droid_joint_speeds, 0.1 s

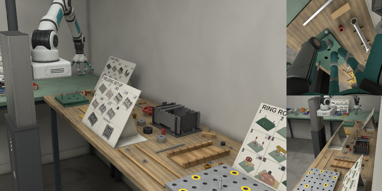R joints -53 49 85 0 45 143, 433 488 168, 1 0 -100, -1 -100 0, 16, tips 0 -16 147, 113 -36 129, 9 13 146, -9 12 146, -112 -36 130. Torso joints 865. Base. Camera -389 -1731 654, 50 82 -27, 85 -52 1

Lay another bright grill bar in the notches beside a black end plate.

[-0.22, 0.40, -0.78, 0.00, 0.38, 0.22, 0.90, 0.000, 0.000, 0.000, 0.000, 0.000, 0.000, 0.000, 0.000, 0.000, 0.000, 0.000, 0.000, 0.000, 0.000, 0.000, 0.000, 0.000, 0.000, 0.00]
